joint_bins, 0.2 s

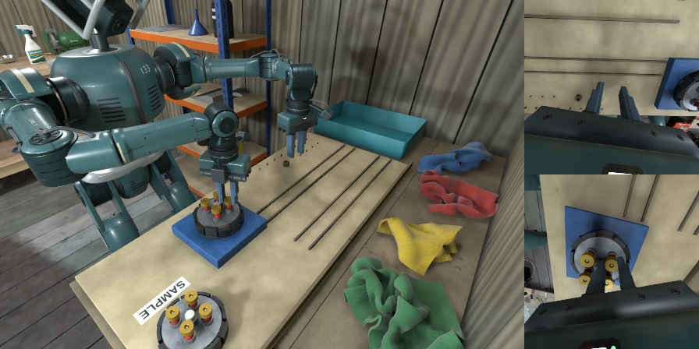R joints 89 10 -86 78 -92 94 132, 489 7 122, 0 0 -100, 90 43 0, 21. L joints 92 44 -83 86 91 -98 -150, 522 247 164, 1 -1 -100, -20 -98 1, 28. Torso joints 362. Base. Camera 917 -359 567, -54 63 -56, 76 65 -1

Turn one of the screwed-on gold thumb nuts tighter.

128 128 128 128 128 128 141 0 128 128 128 128 128 128 128 65 128 128 128 128
